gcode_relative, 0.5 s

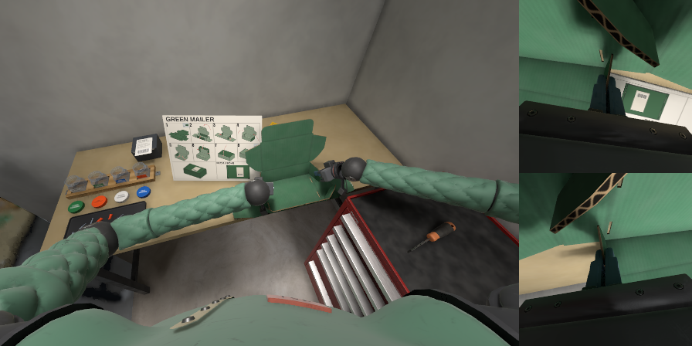R 690 -291 57, 53 35 -77, -49 87 6, 2. L 627 -27 58, 64 -8 -77, 6 100 -6, 2. Base. Head -2 52. Camera 133 -6 791, 61 -2 -79, -4 -100 0

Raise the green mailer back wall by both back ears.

T1 G91 G1 X10.2 Y-16.4 Z-4.5 A3.7 B-2.1 C18.6 S0.2
T2 G91 G1 X1.9 Y17.5 Z-3.5 A-1.7 B-3.9 C-18.1 S0.3
